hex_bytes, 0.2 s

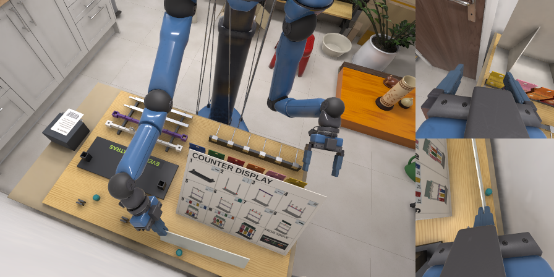R -105 822 96, 46 77 -44, -29 -34 -89, 2. L 439 746 291, -15 50 -85, -99 0 17, 94. Base. Camera 1763, 5 88 48, 100 -5 0

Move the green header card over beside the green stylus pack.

8BB87F6F0800800800F74800800800800800800000800800800
